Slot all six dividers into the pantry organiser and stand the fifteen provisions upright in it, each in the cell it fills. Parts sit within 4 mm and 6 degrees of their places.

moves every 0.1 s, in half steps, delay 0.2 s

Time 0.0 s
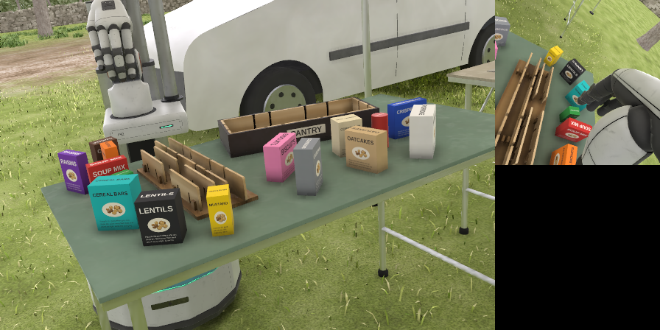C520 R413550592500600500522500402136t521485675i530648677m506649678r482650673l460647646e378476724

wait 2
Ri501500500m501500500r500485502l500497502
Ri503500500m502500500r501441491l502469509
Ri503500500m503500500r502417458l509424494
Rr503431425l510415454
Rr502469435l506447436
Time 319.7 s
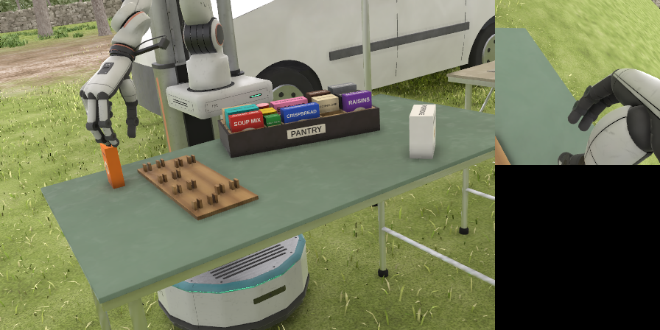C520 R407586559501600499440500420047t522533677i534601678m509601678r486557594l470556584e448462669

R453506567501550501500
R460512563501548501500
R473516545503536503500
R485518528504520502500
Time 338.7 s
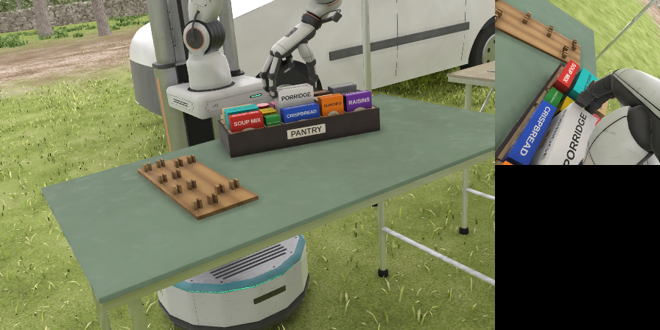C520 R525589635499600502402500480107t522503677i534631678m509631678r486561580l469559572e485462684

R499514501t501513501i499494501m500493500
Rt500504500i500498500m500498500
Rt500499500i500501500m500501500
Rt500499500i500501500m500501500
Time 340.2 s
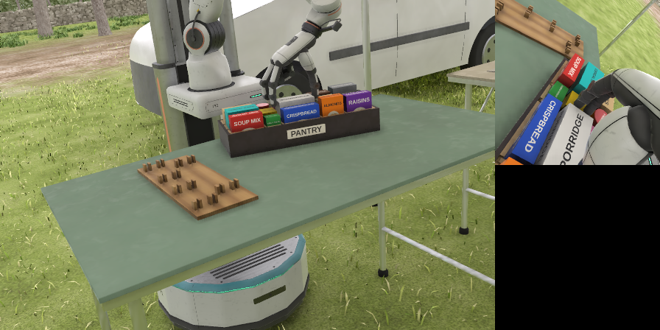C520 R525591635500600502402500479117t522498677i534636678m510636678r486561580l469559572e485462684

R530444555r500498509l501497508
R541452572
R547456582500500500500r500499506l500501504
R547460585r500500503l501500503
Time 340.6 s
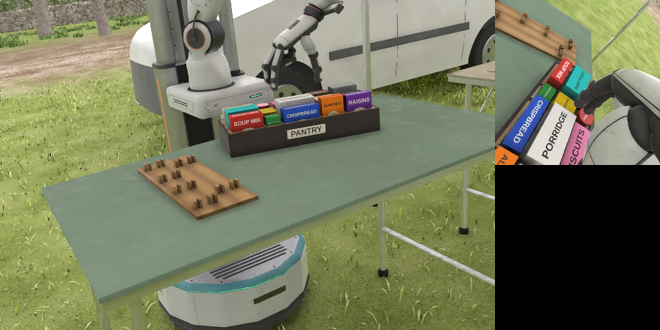C520 R531579644500600501402500479122t522495677i534638678m510638678r486557589l469556580e481460689

R547460585500500500500r500500502
R549460583
R547460582r500500501
R542464573501500499500
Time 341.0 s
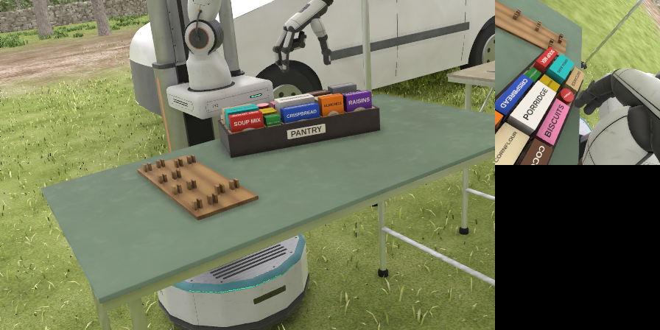C520 R542569663499600499402499479122t522495677i534638678m510638678r486557593l470556584e483460694

R531474556t499499500
R519484537
R508492517
hold
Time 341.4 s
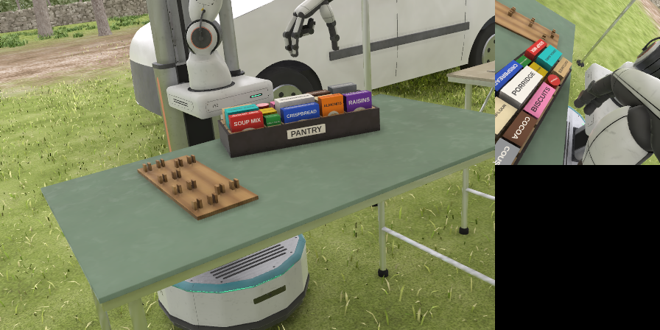C520 R550563677499600499402499479122t521494677i534638678m510638678r486557594l470556584e486461696

hold
hold
hold
hold
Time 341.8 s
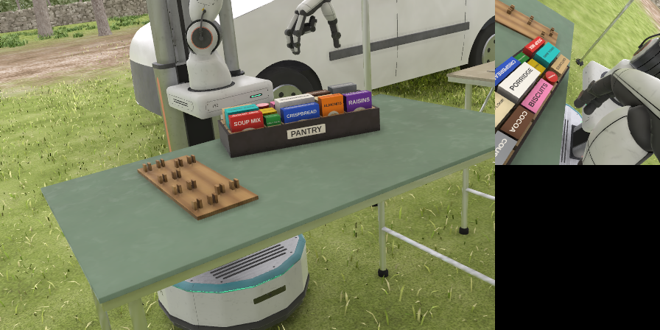C520 R551562678500600500402500479123t521494677i534638678m510638678r486557594l470556584e486461696

hold
hold
hold
hold
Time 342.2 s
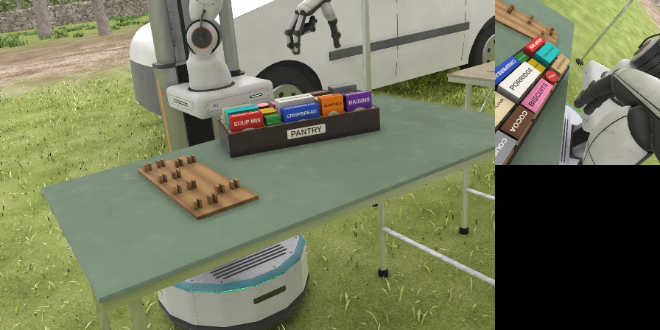C520 R551562678500600500402500479123t521494677i534638678m510638678r486557594l470556584e486461696

hold
hold
hold
hold
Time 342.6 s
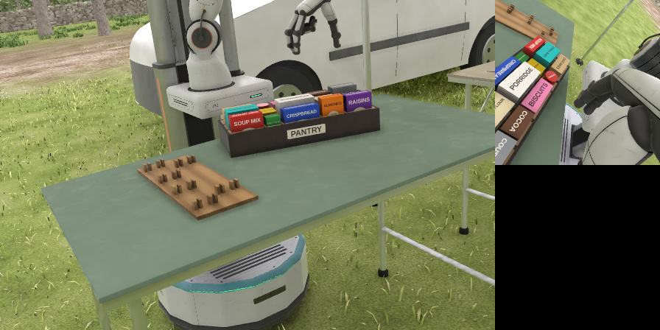C520 R551562678500600500402500479123t521494677i534638678m510638678r486557594l470556584e486461696

done
